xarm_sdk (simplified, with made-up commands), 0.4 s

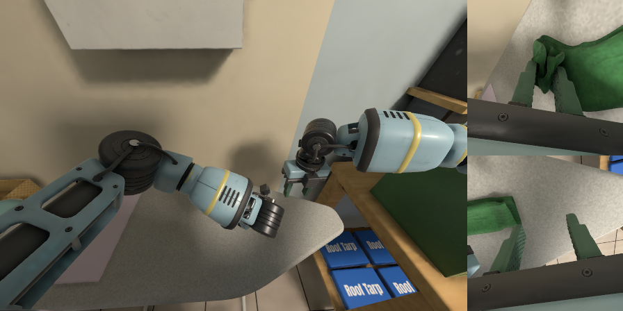R 471 -186 983, 0 0 -100, 11 -99 0, 52. L 472 39 916, 60 51 -62, -47 -40 -79, 22. Base. Head 2 40. Camera 161 3 1393, 76 2 -65, 3 -100 0
right.set_servo_cartesian([470.7, -186.4, 982.8, 180.0, 0.2, 6.5])
right.set_gripper_position(400)
left.set_servo_cartesian([472.5, 38.8, 915.8, -128.1, 0.0, -49.5])
left.set_gripper_position(173)
base.move(0.0, 0.0, 0.0)
head.move(1.8, 40.2)

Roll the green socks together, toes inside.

right.set_servo_cartesian([470.6, -186.6, 982.6, 180.0, 0.3, 6.5])
left.set_servo_cartesian([453.2, 21.9, 937.9, -128.5, 0.1, -49.5])
base.move(0.0, -0.1, 0.0)
